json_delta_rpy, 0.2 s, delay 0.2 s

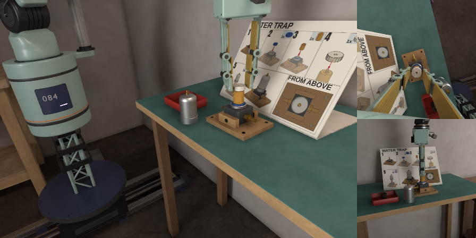R 800 443 138, 0 0 -100, -42 -91 0, 44. Camera 1244 -16 330, -78 45 -43, 53 84 -9

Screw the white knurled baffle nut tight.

{"arm": {"rotation": {"roll": 0.0, "pitch": 0.0, "yaw": 13.8}}}
